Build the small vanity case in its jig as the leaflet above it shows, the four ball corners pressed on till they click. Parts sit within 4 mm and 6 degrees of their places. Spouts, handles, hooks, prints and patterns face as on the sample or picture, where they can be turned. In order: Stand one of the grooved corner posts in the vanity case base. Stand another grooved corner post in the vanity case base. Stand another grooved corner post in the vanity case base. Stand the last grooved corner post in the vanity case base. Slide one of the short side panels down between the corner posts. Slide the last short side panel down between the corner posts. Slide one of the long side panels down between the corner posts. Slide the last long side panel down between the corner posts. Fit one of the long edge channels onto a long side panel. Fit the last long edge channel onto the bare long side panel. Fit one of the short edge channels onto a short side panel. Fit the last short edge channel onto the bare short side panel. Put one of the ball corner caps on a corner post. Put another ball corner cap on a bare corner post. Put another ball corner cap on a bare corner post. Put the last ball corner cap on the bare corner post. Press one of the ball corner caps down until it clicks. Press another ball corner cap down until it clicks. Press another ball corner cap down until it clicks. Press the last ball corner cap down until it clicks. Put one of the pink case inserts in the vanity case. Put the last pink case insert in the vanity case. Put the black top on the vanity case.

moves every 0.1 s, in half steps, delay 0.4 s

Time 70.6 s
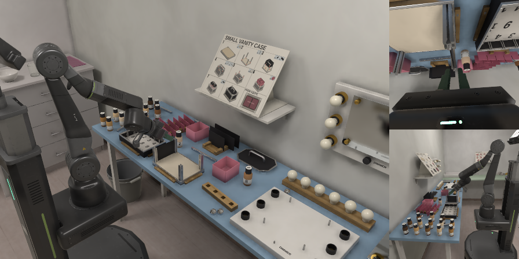C530 R473697578555566551432500573018e379592526

R549468527500522500500
R540472523500526500500
R535482520500528500500
R528498512500530500500
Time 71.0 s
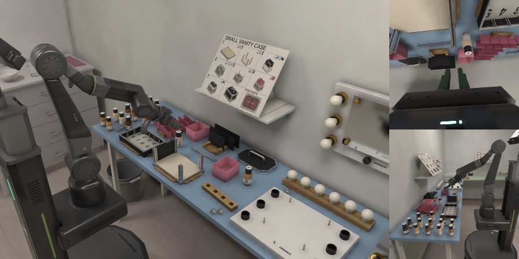C530 R481685584555566551432500573018e380591526

R522506510501528498500
R520508509501528498500
R521508508500530500500
R524508507500540500500
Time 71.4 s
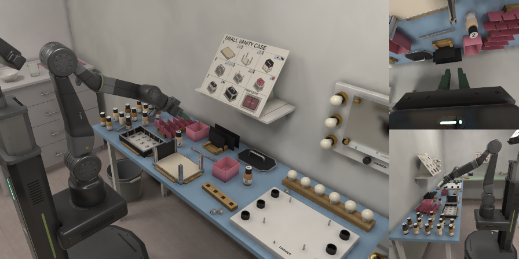C530 R492678590563567540446500584018e387591530

R525510506501552498500
R525514506501560498500
R527516507502560501500
R526520508502560501500
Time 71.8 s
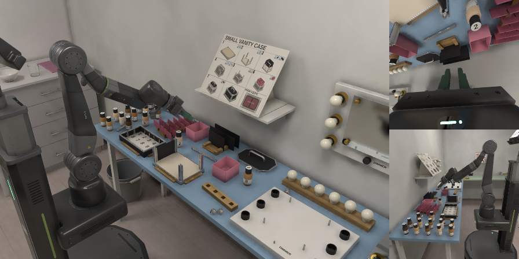C530 R497680592570567525465500594018e393591536

R524520507502560501500
R523522509500560500500
R523522509499558502500
R523522509499558502500
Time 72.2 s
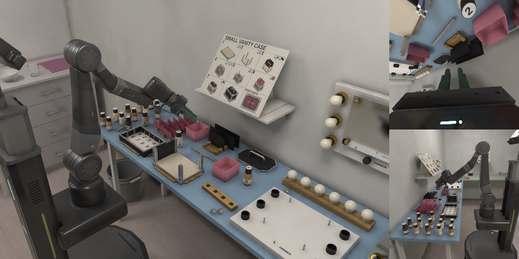C530 R503683593574567496506500600018e403593547

R521520508502556501500
R523522506502544501500
R528522505500530500500
R538528502
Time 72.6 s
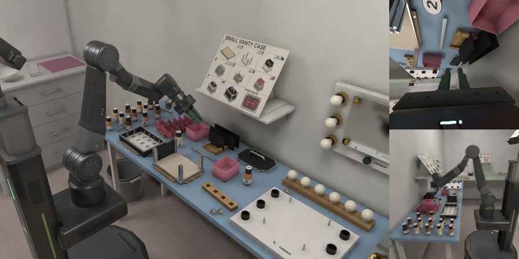C530 R508688596565568465548500588018e415599564

R547534499500504500500
R544530496
R536524498
R518512498
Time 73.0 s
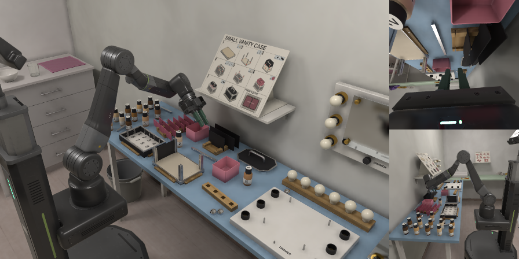C530 R514693597549568446574500568018e426608576

hold
hold
hold
hold
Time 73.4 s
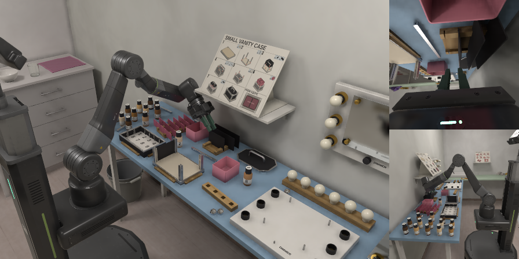C530 R522699597548568445575500566018e433614580

hold
R498496499
hold
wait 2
R508504499
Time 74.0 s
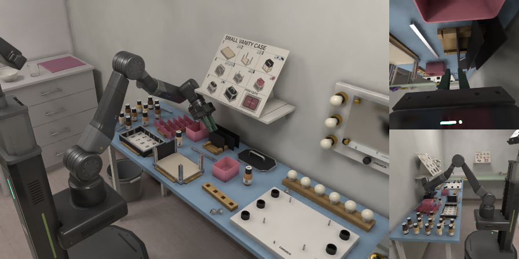C530 R523700597548568445575500566018e434614580

R518510498500502500500
R524512497
R518510498
R508518499
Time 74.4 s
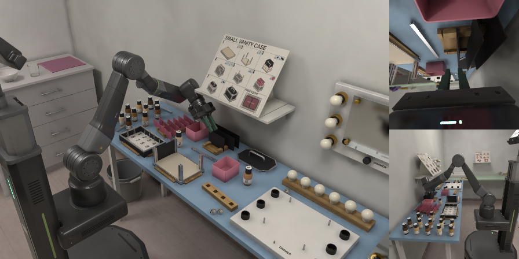C530 R523700597548568445575500566018e434614580

R503528500
R500532500
R498530499
R498518499
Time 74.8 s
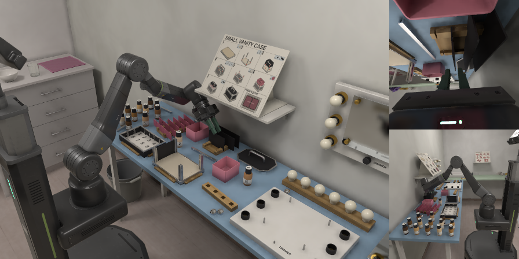C530 R528703597548568445575500566018e437617581

hold
R498498499
hold
R498498499500500500482
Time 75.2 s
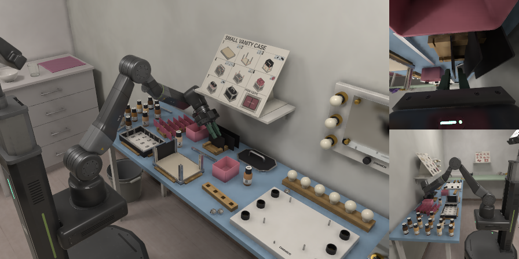C530 R528709597548568445575500566018e439619583

hold
hold
hold
hold
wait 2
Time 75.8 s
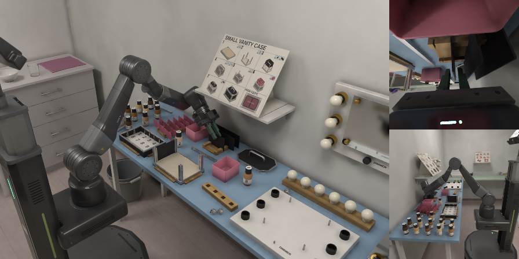C530 R528709597548568445575500566013e439619583

hold
R498480499
R496462499
R481452499
R466454500
R453458501
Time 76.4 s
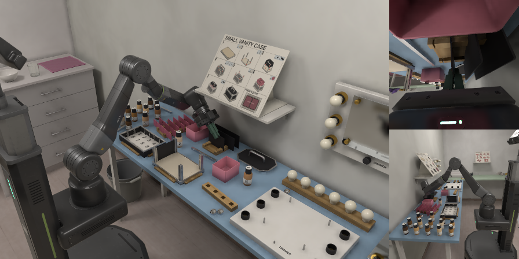C530 R528709597548568445575500566002e439619583

R444460500
R438462501
R438462501
R440462502
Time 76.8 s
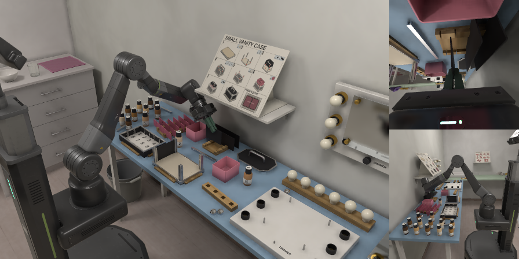C530 R523700597548568445575500566002e435615580

R441462500
R438462501
R440462499
R443460494
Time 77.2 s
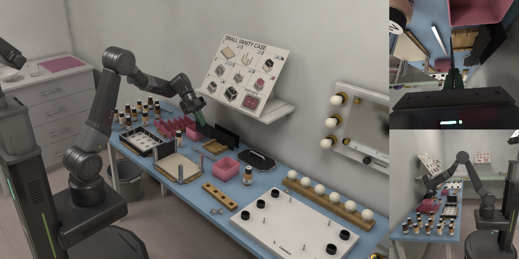C530 R511692597548568445575500566002e425608576

R450460487500500500500
R469470474500490500500
R489484463500478500500
R507494449500462500500
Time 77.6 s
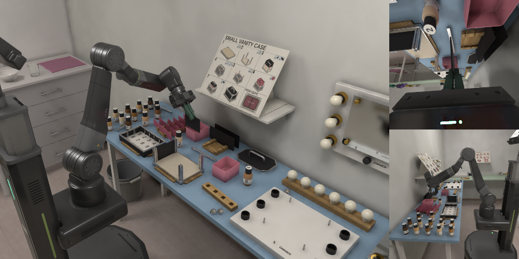C530 R498684598548568445575500566002e416603571

R515498437500448500500
R515500430500440500500
R515500430500438500500
R512500430502440501500
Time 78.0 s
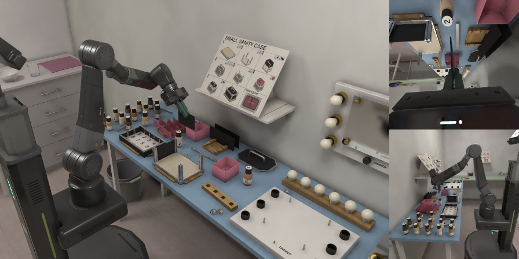C530 R493679593552568449570500572002e409598562

R511502432502440501500
R509502438500442500500
R506502443500446500500
R506500453500456500500
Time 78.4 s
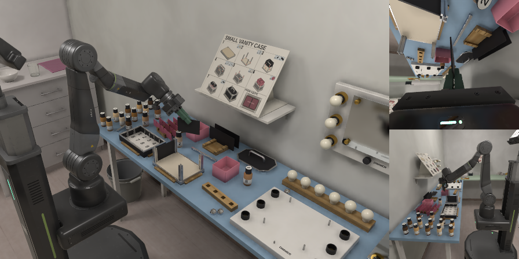C530 R496679577570568478530501595002e398592543

R505498465501468498500
R504498473498476499500
R504500473498478499500
R502500472499478502500
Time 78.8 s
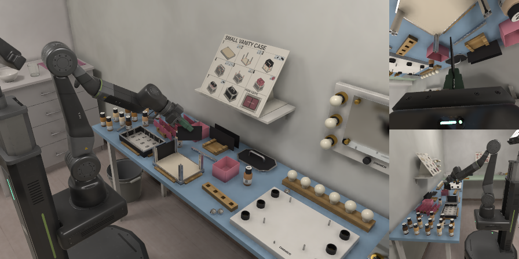C530 R498680564572569508489500599002e386591530

R502502472499476502500
R501502474499474502500
R501502474500474500500
R500500476500472500500
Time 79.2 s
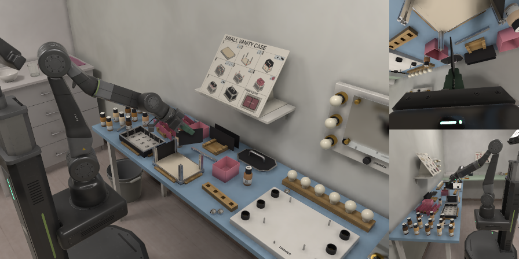C530 R499680558570568521471500596002e382591529

R501500474500472500500
R502504472500470500500
R501508471500464500500
R499516473500470500500
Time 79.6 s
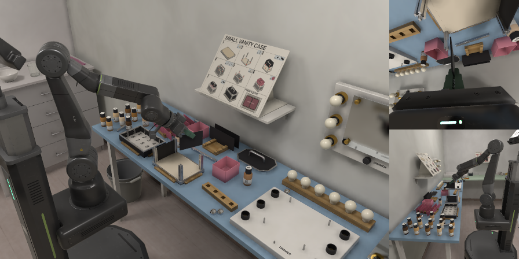C530 R499680552565568534454500589002e381591530

R499528480
R500526490498496499500
hold
hold
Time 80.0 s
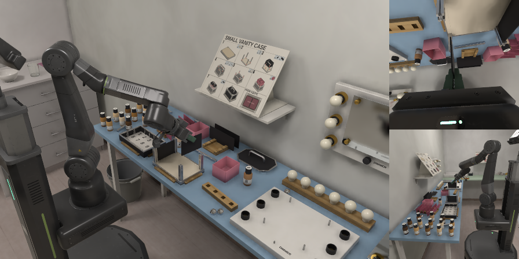C530 R500681546555568548435500576002e388591532

hold
R500500500
R498500499501500498500
R495496497506500495500
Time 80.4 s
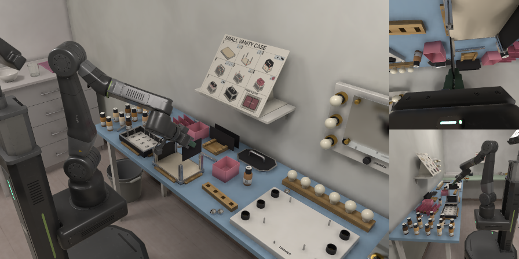C530 R500685543554568550432500573002e393591531

R490494493510500490500
R490496490511500488500
R491498492511500488500
R495504497
R497512500
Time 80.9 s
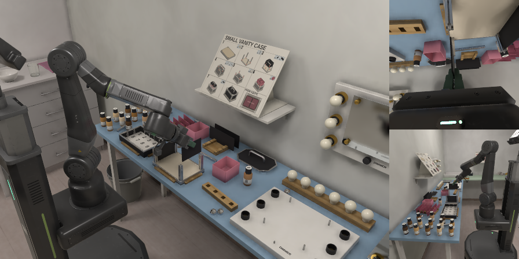C530 R499685543556565551432500574002e393591531

R499514502
R498512499
R497508498
R497506498499500502500
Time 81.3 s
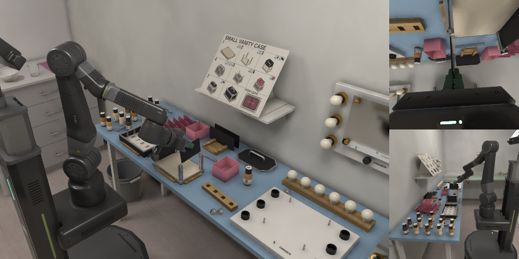C530 R498685541560558555432500574002e393591531

R499508502495500507500
R504508505490500510500
R505508506490500510500
R504506505493500507500
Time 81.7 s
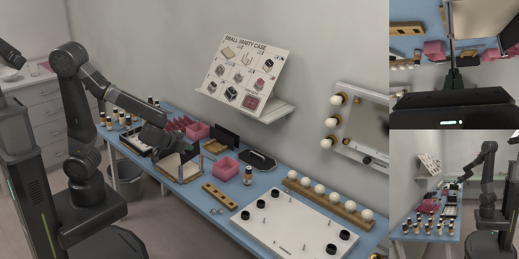C530 R498688541560559555432500574002e394591530

R502508504494500505500
R502510504495500504500
hold
R500502503499500502500
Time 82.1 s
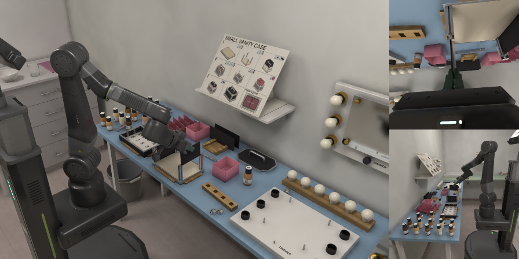C530 R498689542555565552432500574002e395591531

hold
hold
hold
hold
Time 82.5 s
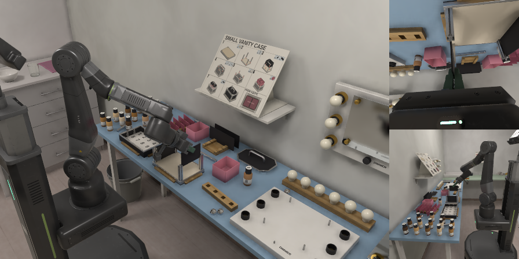C530 R499691542554568550432500574002e396591531

hold
R499500502
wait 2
R499516502
R500534503
R500548503
R500552503
R500548503
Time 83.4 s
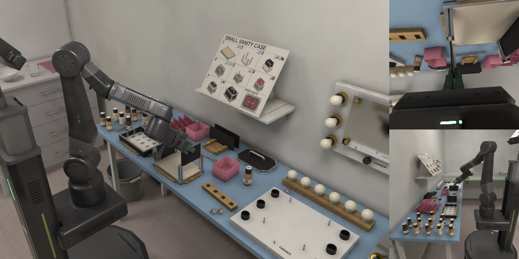C530 R499691543554568549432500574002e396591531

R500540503
R500530503
R500520503
R500510503
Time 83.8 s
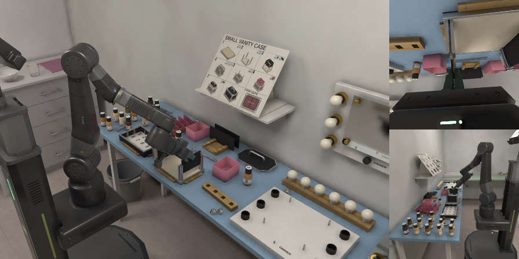C530 R499702543554568549432500574002e404592530

hold
hold
R500504503500500500516
hold
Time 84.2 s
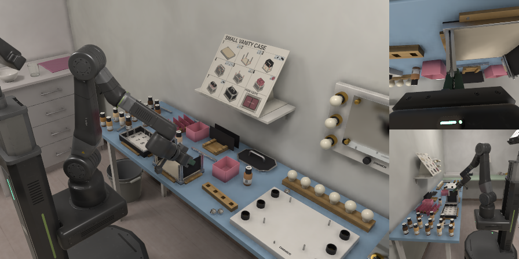C530 R499707543554568549432500574002e410593529

hold
hold
hold
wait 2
R499478502
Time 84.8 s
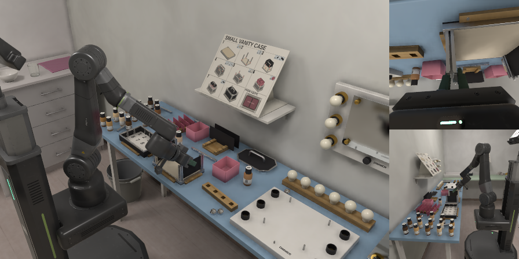C530 R499708543554568549432500574018e411594529

R499456502
R494444508499502502500
R491448516497508505500
R488472524490518510500
R488496528487526515500
R488508531489532516500
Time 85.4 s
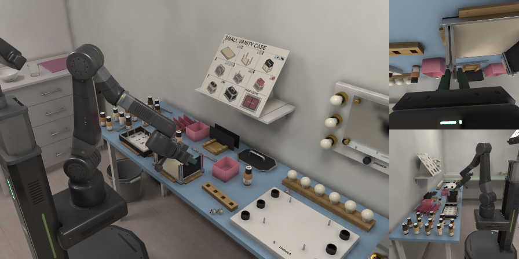C530 R499705543554568549432500574018e407593529

R490508535490532518500
R494508537490530518500
R497508539490530518500
R498508548493534520500
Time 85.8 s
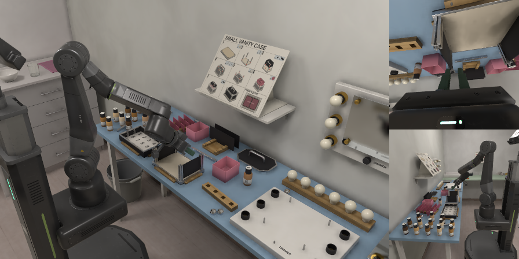C530 R497697547554573541439500579018e396591532

R504508561493542524500
R512510570493548524500
R523506572498552510500
R530504569499554494500
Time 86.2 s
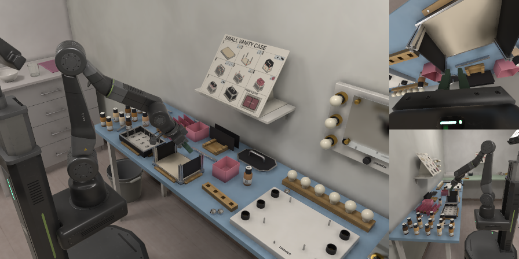C530 R496699555550584521461500592018e395591534

R536500567499554480500
R542498569498552472500
R549496570496552468500
R553496571491552467500
